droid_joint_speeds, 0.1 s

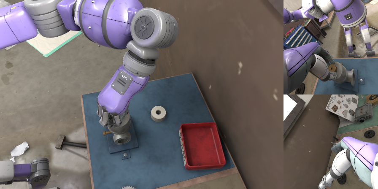R joints 88 107 -27 141 -116 67 -18, 467 -353 270, 88 37 -29, 26 -90 -36, 96, tips 15 -12 123, 21 106 124, 4 106 125, -13 107 122. L joints 128 12 -77 64 127 -105 -86, 491 -14 129, -1 -1 -100, 85 53 -1, 23, tips 16 -27 125, 24 -66 125, 6 -65 126, -10 -40 66. Torso joints 321. Camera 470 -281 611, 16 52 -84, 96 -28 1

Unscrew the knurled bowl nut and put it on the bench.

[0.00, 0.03, -0.13, 0.03, -0.09, -0.08, 0.05, 0.00, 0.000, 0.000, 0.000, 0.000, 0.000, 0.000, 0.000, 0.000, 0.000, 0.000, 0.000, 0.000, 0.06, 0.02, -0.23, 0.00, 0.14, 0.12, -0.10, 0.81, 0.000, 0.000, 0.000, 0.000, 0.014, 0.000, 0.000, -0.012, -0.004, 0.000, 0.000, 0.000, 0.023]
